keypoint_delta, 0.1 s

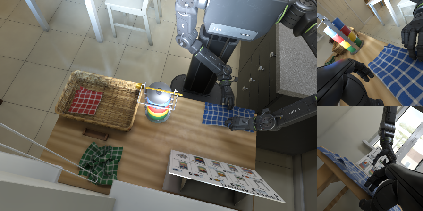R 437 1070 495, 4 74 -67, 4 -67 -74, 24, tips 13 21 105, 20 58 105, 5 58 105, -8 34 56, -18 33 50. L 417 997 356, -2 100 1, 94 2 -35, 45, tips 13 -10 104, 20 -68 105, 5 -68 105, -9 -34 55, -18 -33 50. Base. Camera 1069, 4 91 42, 100 -4 0

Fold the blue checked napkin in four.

R502500505500496497499502504t500502500i500498500m500498500r500500499l501500500 L500500500504500498496500502t500500500i500500500m500500500r500500500l501500499 B500500500
